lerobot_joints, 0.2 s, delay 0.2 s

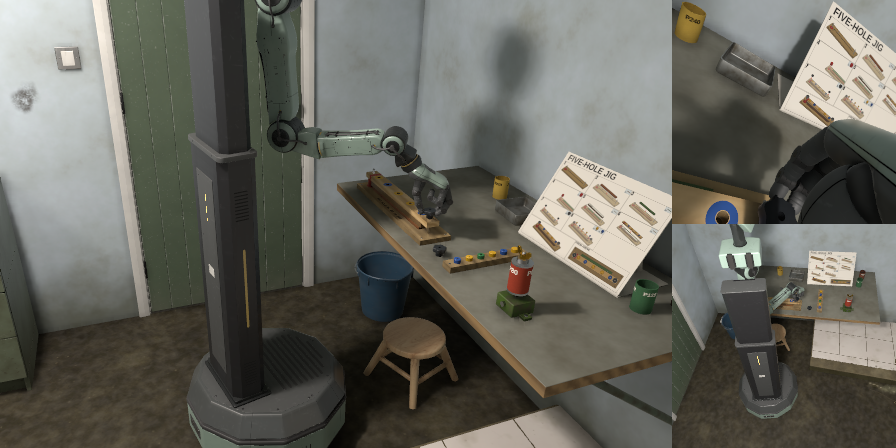R joints 49 -3 102 11 -62 -18, 434 -318 101, 2 0 -100, 84 -54 2, 30, tips 19 29 148, 31 79 149, 8 78 149, -13 52 67. Torso joints 828. Base. Camera -722 -1588 854, 48 76 -43, 85 -53 2
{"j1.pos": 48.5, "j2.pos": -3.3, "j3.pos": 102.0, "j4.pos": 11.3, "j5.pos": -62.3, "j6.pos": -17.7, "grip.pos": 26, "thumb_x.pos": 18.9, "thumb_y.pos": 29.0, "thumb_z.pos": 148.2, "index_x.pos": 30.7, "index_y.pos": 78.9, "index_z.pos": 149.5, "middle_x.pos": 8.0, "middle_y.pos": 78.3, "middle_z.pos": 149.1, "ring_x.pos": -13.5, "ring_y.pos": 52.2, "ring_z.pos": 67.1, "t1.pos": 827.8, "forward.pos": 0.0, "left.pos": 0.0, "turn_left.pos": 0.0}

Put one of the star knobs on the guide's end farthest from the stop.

{"j1.pos": 39.8, "j2.pos": -4.3, "j3.pos": 102.8, "j4.pos": -11.5, "j5.pos": -62.1, "j6.pos": 18.4, "grip.pos": 14, "thumb_x.pos": 22.6, "thumb_y.pos": 59.8, "thumb_z.pos": 138.2, "index_x.pos": 28.2, "index_y.pos": 61.2, "index_z.pos": 143.6, "middle_x.pos": 7.6, "middle_y.pos": 66.9, "middle_z.pos": 145.1, "ring_x.pos": -13.4, "ring_y.pos": 52.3, "ring_z.pos": 67.1, "t1.pos": 827.6, "forward.pos": 0.0, "left.pos": 0.0, "turn_left.pos": 0.0}
